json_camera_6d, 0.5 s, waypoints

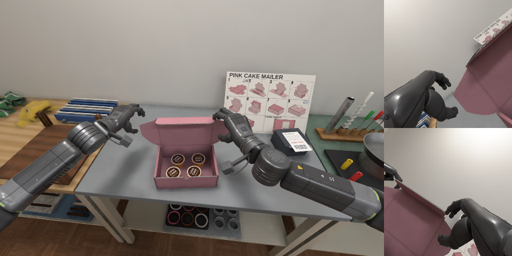R 93 -3 591, -32 1 95, -18 -98 -5, 51, tips 15 14 125, 24 80 125, 6 79 126, -10 40 66, -21 39 59. L -211 -23 671, 18 23 95, -25 95 -19, 52, tips 15 -13 125, 24 -80 125, 6 -80 126, -10 -40 66, -21 -39 60. Base. Head -3 39. Camera 1381, 0 -75 -67
{"right": {"position": [0.093, -0.003, 0.591], "rotation": [-0.929, 0.188, -0.318, -0.181, -0.982, -0.051], "gripper": 0.051, "thumb": [0.015, 0.014, 0.125], "index": [0.024, 0.080, 0.125], "middle": [0.006, 0.079, 0.126], "ring": [-0.010, 0.040, 0.066], "little": [-0.021, 0.039, 0.059]}, "left": {"position": [-0.211, -0.023, 0.671], "rotation": [0.952, 0.202, -0.231, -0.247, 0.951, -0.187], "gripper": 0.052, "thumb": [0.015, -0.013, 0.125], "index": [0.024, -0.080, 0.125], "middle": [0.006, -0.080, 0.126], "ring": [-0.010, -0.040, 0.066], "little": [-0.021, -0.039, 0.060]}, "base": [0.000, 0.000, 0.000], "head": [-0.051, 0.679]}

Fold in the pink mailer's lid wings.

{"right": {"position": [0.160, -0.027, 0.664], "rotation": [-0.927, 0.246, -0.283, -0.292, -0.947, 0.134], "gripper": 0.052, "thumb": [0.015, 0.014, 0.125], "index": [0.024, 0.080, 0.126], "middle": [0.006, 0.080, 0.126], "ring": [-0.010, 0.040, 0.066], "little": [-0.022, 0.040, 0.059]}, "left": {"position": [-0.210, -0.023, 0.670], "rotation": [0.952, 0.202, -0.231, -0.247, 0.951, -0.187], "gripper": 0.052, "thumb": [0.015, -0.013, 0.125], "index": [0.024, -0.080, 0.126], "middle": [0.006, -0.080, 0.126], "ring": [-0.011, -0.040, 0.066], "little": [-0.021, -0.039, 0.060]}, "base": [0.000, 0.000, 0.000], "head": [-0.052, 0.679]}
